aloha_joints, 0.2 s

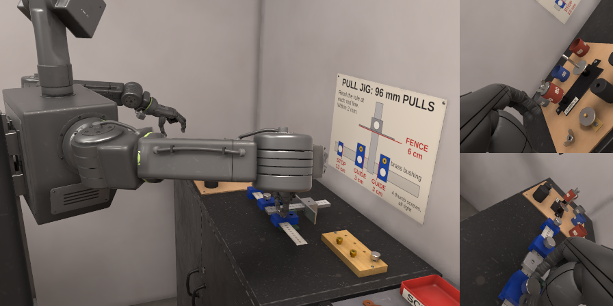R joints 99 53 -114 95 122 -43 -48, 528 -186 82, 0 0 -100, 31 95 0, 11, tips 13 23 105, 12 55 106, 6 37 63, -8 34 55, -18 33 50. L joints 99 90 -104 118 61 -37 18, 513 379 161, 32 12 -94, -90 36 -26, 53, tips 12 -6 104, 20 -72 105, 5 -72 106, -8 -34 56, -18 -33 50. Torso joints 767. Base. Camera -132 -866 561, 55 77 -33, 81 -58 2
[1.736, 1.563, -1.808, 2.058, 1.071, -0.652, 0.311, 0.66, 0.012, -0.006, 0.104, 0.020, -0.072, 0.105, 0.005, -0.072, 0.106, -0.008, -0.034, 0.056, -0.018, -0.033, 0.050, 1.724, 0.923, -1.997, 1.654, 2.122, -0.752, -0.831, 0.13, 0.013, 0.023, 0.105, 0.012, 0.055, 0.106, 0.006, 0.037, 0.063, -0.008, 0.034, 0.055, -0.018, 0.033, 0.050, 0.767, 0.000, 0.000, 0.000]

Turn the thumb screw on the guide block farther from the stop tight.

[1.736, 1.563, -1.808, 2.058, 1.072, -0.653, 0.311, 0.66, 0.012, -0.006, 0.104, 0.020, -0.072, 0.105, 0.005, -0.072, 0.106, -0.008, -0.034, 0.056, -0.018, -0.033, 0.050, 1.724, 0.922, -1.997, 1.651, 2.123, -0.756, -0.831, 0.00, 0.016, 0.051, 0.093, 0.018, 0.026, 0.092, 0.006, 0.037, 0.060, -0.008, 0.034, 0.052, -0.018, 0.033, 0.048, 0.767, 0.000, 0.000, 0.000]
